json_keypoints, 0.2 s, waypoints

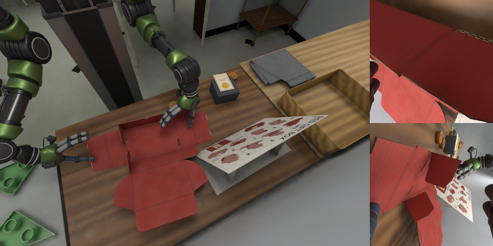R 357 -169 115, 6 95 -30, -17 31 94, 126, tips 0 -75 145, 12 74 146, -12 74 147. L 398 188 101, 30 -58 -76, 13 81 -57, 126, tips 0 75 146, 12 -74 147, -12 -74 147. Base. Camera 700 57 736, -41 23 -88, 43 90 3
{"right": {"points": [348.9, -283.5, 151.2, 369.4, -191.9, 46.7, 344.0, -146.8, 183.3], "thumb": [0.0, -75.2, 145.3], "index": [11.5, 74.4, 146.4], "middle": [-11.5, 73.9, 146.9]}, "left": {"points": [362.2, 258.1, 191.9, 407.1, 247.7, 59.2, 388.8, 129.3, 142.8], "thumb": [0.0, 75.1, 145.6], "index": [11.5, -74.0, 146.5], "middle": [-11.5, -74.1, 146.5]}, "base": [0.0, 0.0, 0.000]}

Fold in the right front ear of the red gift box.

{"right": {"points": [347.4, -277.5, 176.6, 373.4, -212.1, 55.1, 348.2, -137.0, 177.8], "thumb": [0.0, -74.7, 145.2], "index": [11.5, 73.9, 145.9], "middle": [-11.5, 73.3, 146.9]}, "left": {"points": [375.2, 291.8, 176.8, 426.7, 252.9, 52.0, 398.1, 154.7, 156.4], "thumb": [0.0, 74.7, 145.2], "index": [11.5, -73.5, 146.9]}, "base": [-0.1, 0.0, 0.000]}
